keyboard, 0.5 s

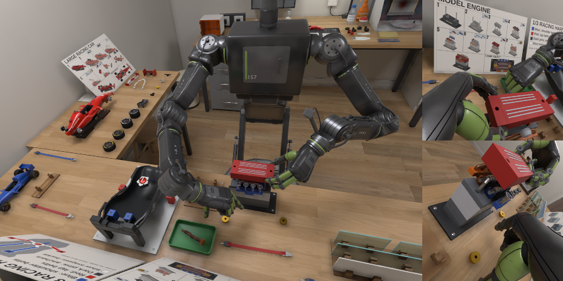R -29 687 409, 12 99 -8, 99 -11 12, 71, tips 15 -12 123, 15 104 124, 6 43 74, -10 40 66, -21 39 59. L 127 585 468, -75 62 21, 27 -1 96, 50, tips 15 -14 124, 24 -79 125, 6 -79 125, -10 -43 56, -22 -42 51. Base. Camera 751, -7 68 73, 99 10 0

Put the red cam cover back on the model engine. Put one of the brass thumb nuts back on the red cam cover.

L> a2 f2 x14
